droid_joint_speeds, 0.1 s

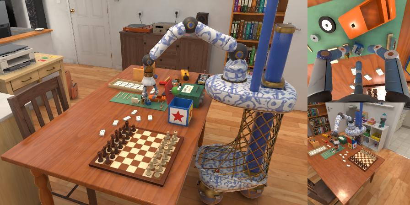R joints -11 57 12 81 -14 44 -110, 579 180 64, 0 1 -100, -74 67 0, 49, tips 0 -33 147, 28 16 147, -28 16 147. Torso joints 557. Base. Camera 59 1514 760, 30 -84 -46, -94 -34 0

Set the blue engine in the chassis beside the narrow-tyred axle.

[0.00, 0.10, 0.01, -0.05, -0.04, -0.04, -0.06, 0.65, 0.000, 0.000, 0.000, 0.000, 0.000, 0.000, 0.000, 0.000, 0.000, 0.000, 0.000, 0.000, 0.00]
